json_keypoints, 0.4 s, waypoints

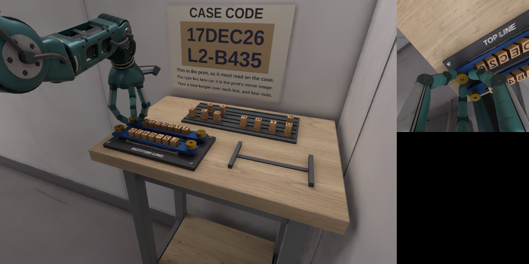R 345 363 52, -1 -6 -100, -29 -96 6, 28, tips 0 -22 152, 19 11 152, -19 11 152. Base. Camera 275 -286 354, 34 80 -50, 92 -40 -1
{"arm": {"points": [346.2, 370.2, 171.4, 351.4, 385.7, 50.1, 337.6, 340.0, 53.1], "thumb": [0.0, -22.4, 152.4], "index": [18.8, 10.9, 152.0], "middle": [-19.4, 11.2, 152.3]}, "base": [0.0, 0.0, 0.000]}

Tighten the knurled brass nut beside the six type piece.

{"arm": {"points": [341.7, 369.4, 171.6, 331.1, 382.4, 50.4, 359.6, 344.0, 53.2], "thumb": [0.0, -22.6, 152.5], "index": [19.3, 11.0, 152.1], "middle": [-19.4, 11.6, 153.0]}}
